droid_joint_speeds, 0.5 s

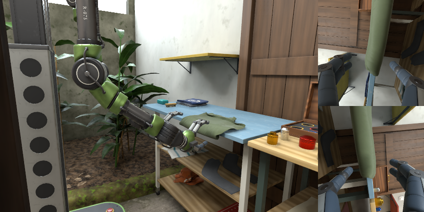R joints 14 -8 64 81 -24 -98, 541 -222 795, 96 26 10, -10 -3 99, 85, tips 0 -51 146, 12 50 147, -12 50 147. L joints -49 4 51 -79 -38 106, 520 -35 797, 99 -6 11, 11 0 -99, 88, tips 0 53 145, 12 -52 147, -12 -52 147. Torso joints 700. Base. Camera 11 -909 1073, 40 90 -18, 92 -40 0

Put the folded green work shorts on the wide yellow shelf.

[-0.12, 0.27, -0.30, 0.17, 0.11, -0.11, 0.33, 0.000, -0.005, 0.000, 0.000, 0.002, -0.002, 0.000, 0.000, -0.002, 0.24, 0.25, -0.35, -0.27, 0.20, 0.14, 0.34, 0.000, 0.001, -0.001, 0.000, 0.001, 0.000, 0.000, 0.000, 0.000, 0.000, 0.000, 0.000, 0.000]
